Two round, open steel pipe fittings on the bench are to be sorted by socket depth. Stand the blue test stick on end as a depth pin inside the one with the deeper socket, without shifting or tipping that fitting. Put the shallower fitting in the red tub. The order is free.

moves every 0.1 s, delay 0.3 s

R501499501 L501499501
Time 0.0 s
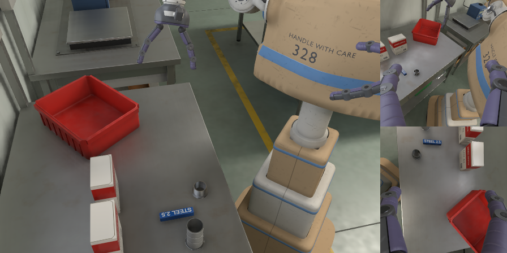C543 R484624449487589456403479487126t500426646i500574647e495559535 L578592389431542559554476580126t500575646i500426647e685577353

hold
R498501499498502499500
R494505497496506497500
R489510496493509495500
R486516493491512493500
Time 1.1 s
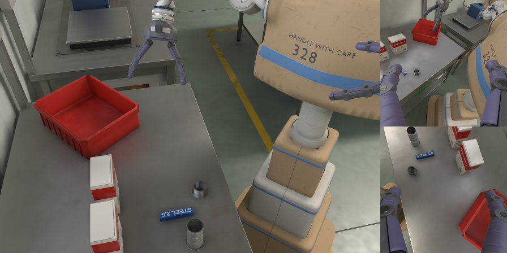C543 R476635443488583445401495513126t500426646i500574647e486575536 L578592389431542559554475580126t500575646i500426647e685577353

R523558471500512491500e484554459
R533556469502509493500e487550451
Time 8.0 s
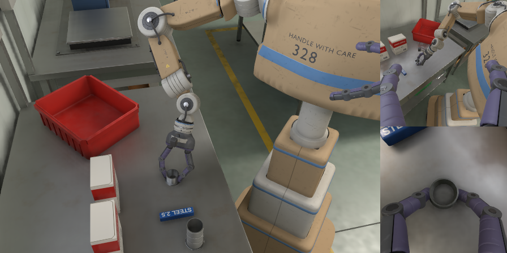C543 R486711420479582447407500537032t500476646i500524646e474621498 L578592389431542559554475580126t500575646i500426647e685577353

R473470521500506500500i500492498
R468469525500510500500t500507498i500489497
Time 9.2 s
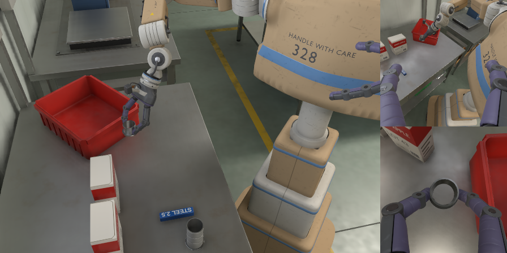C543 R451680447457582462435500576032t500476646i500524647e476600525 L578592389431542559554475580126t500575646i500426647e685577353

R459506532500519501500
R462517529500518501500
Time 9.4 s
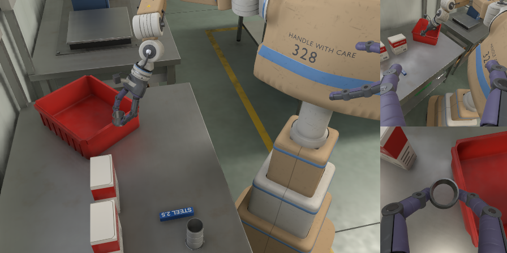C543 R442676454453582468445501584032t500476646i500524647e477599528 L578592389431542559554475580126t500575646i500426647e685577353

R465527527500518500500
R470536523500517500500
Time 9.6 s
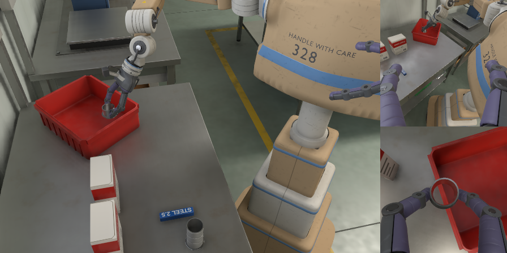C543 R433675461449582475457500590032t500476646i500524647e478598529 L578592389431542559554475580126t500575646i500426647e685577353

R475540519500516501500
R480543517501512501500
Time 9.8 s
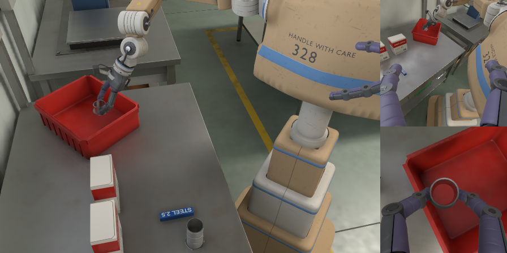C543 R424679467446582482469500595032t500476646i500524647e478599529 L578592389431542559554475580126t500575646i500426647e685577353

R485540513501506501500e494516478
R490534510e496514481
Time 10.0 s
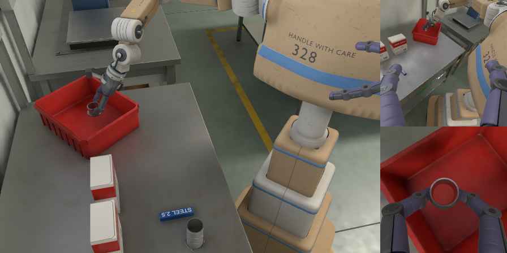C543 R417686472445583489481501598032t500476646i500524647e476601525 L578592389431542559554475580126t500575646i500426647e685577353

R493523506e498512486
R497517505e499510490
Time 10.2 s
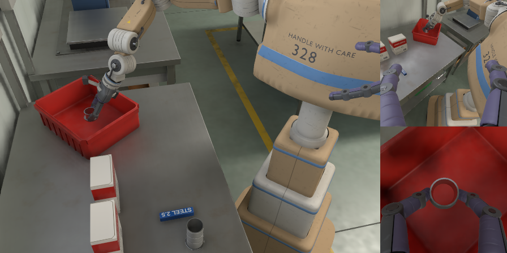C543 R412696476444582495491500600032t500476646i500524647e474605520 L578592389431542559554475580126t500575646i500426647e685577353

R498511504
R499505501
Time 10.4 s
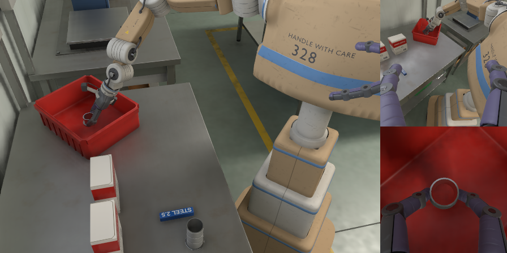C543 R409703479443582496493500600032t500476646i500524647e473608516 L578592389431542559554475580126t500575646i500426647e685577353

hold
hold
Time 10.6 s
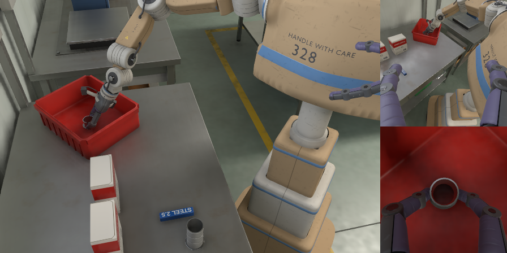C543 R408708480443582496493500600032t500476646i500524647e473610514 L578592389431542559554475580126t500575646i500426647e685577353

Rt500508498i500487496
Rt500503499i500496499
